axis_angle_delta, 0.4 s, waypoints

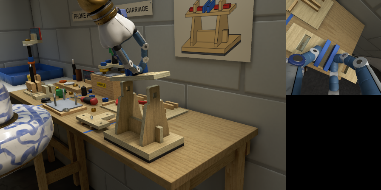R 417 -172 220, 54 1 -84, 13 -99 8, 17, tips 0 -35 153, 5 5 144, -6 5 144. Base. Camera 35 -722 331, 56 78 -27, 81 -59 -5

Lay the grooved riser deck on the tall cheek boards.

position: 0.1 -0.5 -0.4; rotation: -0.21 -0.83 -0.52 0.2; gripper: 0.3; thumb: 0.0 1.2 -0.3; index: -1.0 -0.9 -0.8; middle: 0.7 -0.5 -0.4
base: 0.0 0.0 0.0
